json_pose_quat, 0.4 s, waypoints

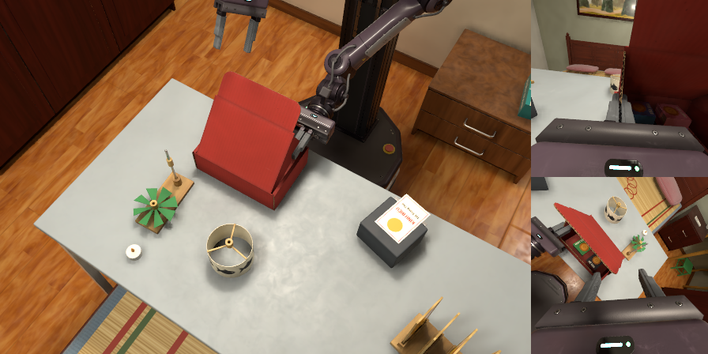R 438 -125 326, 60 11 -79, 70 -54 46, 68. L 497 81 118, 100 5 -5, 5 -100 2, 2. Base. Camera 1103 429 1205, -41 -29 -87, -55 83 -2
{"right": {"position": [0.438, -0.125, 0.326], "rotation": [0.108, 0.822, 0.468, 0.306], "gripper": 0.068}, "left": {"position": [0.497, 0.081, 0.118], "rotation": [0.010, -0.725, -0.025, -0.688], "gripper": 0.002}, "base": [0.000, 0.000, 0.000]}

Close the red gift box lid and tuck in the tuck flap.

{"right": {"position": [0.484, -0.092, 0.335], "rotation": [0.140, 0.761, 0.583, 0.247]}, "left": {"position": [0.497, 0.082, 0.117], "rotation": [0.008, -0.725, -0.025, -0.689], "gripper": 0.000}}
